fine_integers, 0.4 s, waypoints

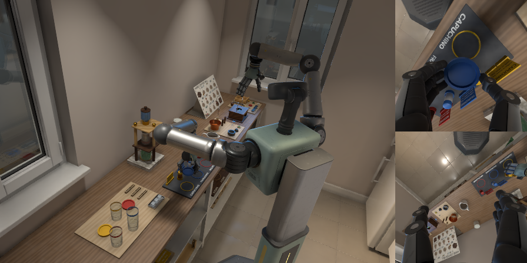R 525 -194 562, 0 0 -100, 0 100 0, 126, tips 0 -75 145, 23 74 147, 0 74 147, -23 74 147. L 500 199 108, -2 -2 -100, 35 94 -2, 66, tips 0 44 145, 23 -35 146, 0 -40 147, -23 -34 146. Base. Camera -645 906 1198, 72 -47 -52, -50 -86 9
52483,-19383,56192,-6,-31395,35,12610,0,-7530,14509,2303,7363,14674,0,7363,14674,-2303,7363,14674,50014,19916,10753,-5565,-30785,349,6598,0,4408,14474,2303,-3498,14626,0,-3960,14693,-2303,-3368,14600,0,0,0

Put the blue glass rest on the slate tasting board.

52512,-19503,56159,-3,-31387,23,12610,0,-7528,14510,2303,7360,14675,0,7360,14675,-2303,7360,14675,53274,11916,6592,-5579,-30798,368,5090,0,3503,14390,2303,-3187,14567,0,-3004,14588,-2303,-3129,14633,5,-1,3
